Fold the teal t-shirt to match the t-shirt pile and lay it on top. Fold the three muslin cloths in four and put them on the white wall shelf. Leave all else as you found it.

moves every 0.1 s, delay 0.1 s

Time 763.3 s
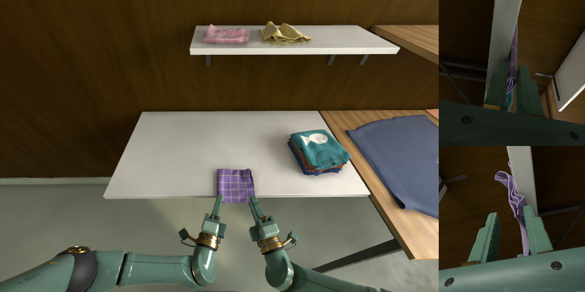C548 R529643318474499597500600501030e599605239 L501644321526498596500400498006e425608261 E500548

R500501493500500500505
R500502495 L500501500
R500504497500500500504
R500506499 L500501500499500500490
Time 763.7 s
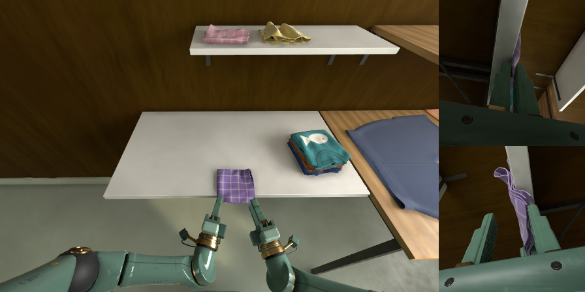C548 R529643316474499597500600501042e599605238 L502645321526498596500400498006e426608261 E500548

R500506499
R500504499501500500500 L499500500500499500500
R500502499502500500500 L499500500500498500500
R500501499502500500500 L500500500500497500500
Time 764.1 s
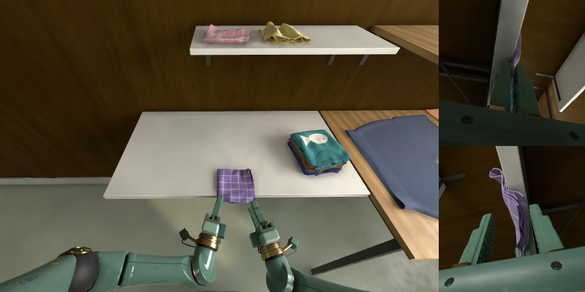C548 R529646315474498597500600502042e598606238 L502645321526498597500400498005e426608261 E500548

R500500498502500500503 L500500499499497500500
R500500498503500500500 L500500499499497500500
R500500498503500500500 L500500500500497500500
R500500498503500500500 L500500500500496500500
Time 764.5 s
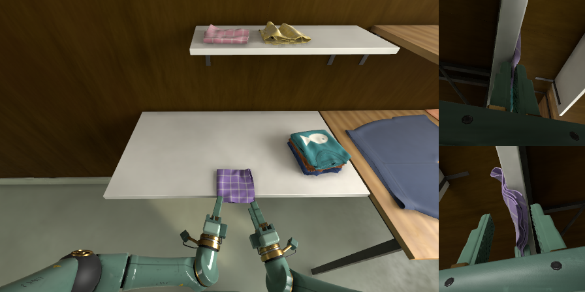C548 R529646315474494596500600506045e597607238 L501645320522499598500400499005e428609259 E500548

R500500498503500500500 L500500500500496500500
R499501498503500500500
L500500500500498500500
R500500499
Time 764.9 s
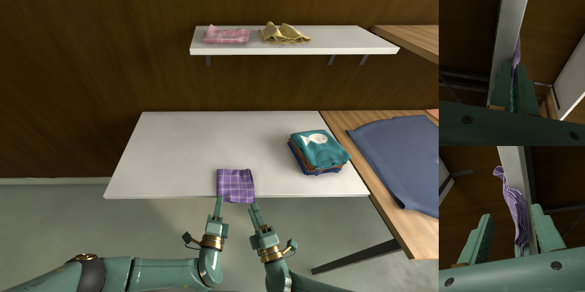C548 R528646314474490596500599510045e596607237 L501645321517498598500400498005e430610258 E500548

hold
hold
hold
R500500501502501500500 L500500500500501500500
R501500502504501500500 L500500500500502500500
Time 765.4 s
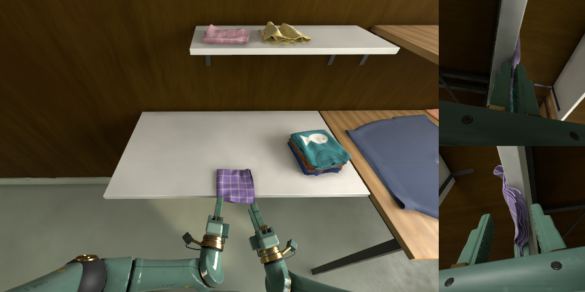C548 R529646314474490596500599510045e595608237 L502645321517498599500400498005e430610258 E500548

R501501504507502500500 L500500500499503500500
R501501505508502501500 L500500499499504500500
R500501505509503501500 L500501499500504500500
R501499504509503501500 L500500500500504500500
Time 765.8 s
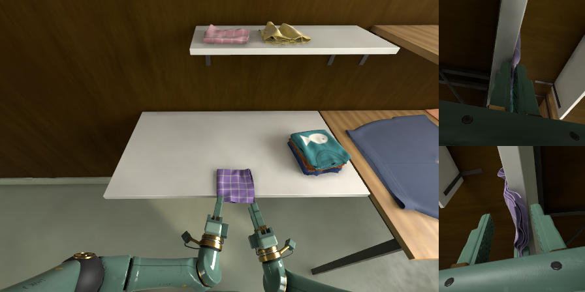C548 R529647315477480595500598520045e590610238 L502645320521499598500400499005e428609259 E500548

R501498504509502501500 L500500500500503500500
R501498505509502500495 L500500500499503500500
R500497505508502500500
R499497504507502501490 L500500500500502500500
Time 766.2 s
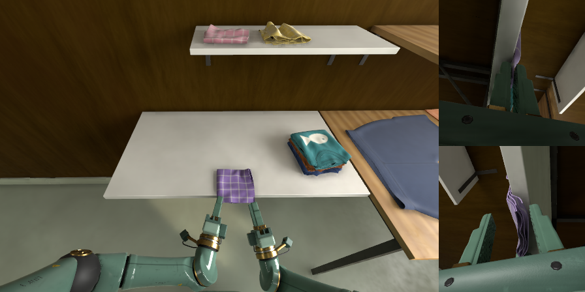C548 R529646317480468592500594533040e583612240 L502645320525499597500400499005e426608261 E500548

R500497503
R500498502
R500498501
hold
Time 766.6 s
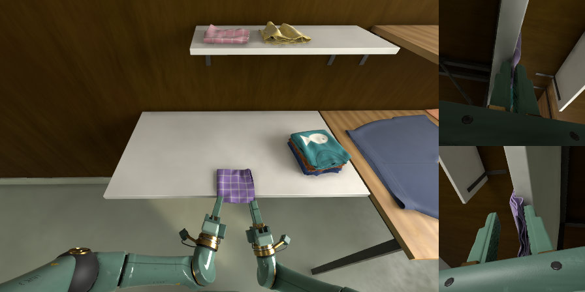C548 R529645318481463591499593537030e581613241 L502645320527498596500400498005e426608261 E500548

hold
hold
R501503501500500499490
R501505501501500499482
R500505502
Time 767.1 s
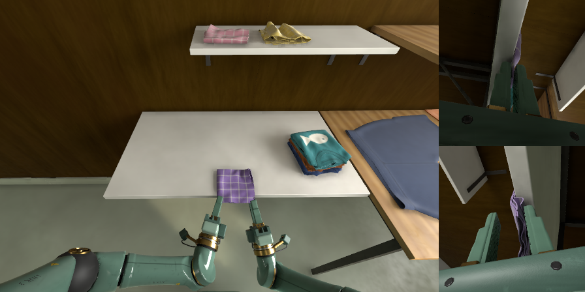C548 R530646319481463591500593537012e580613241 L502645320527498596500400498005e426608261 E500548

R500504502500500500488
R500504502
R500503501
hold
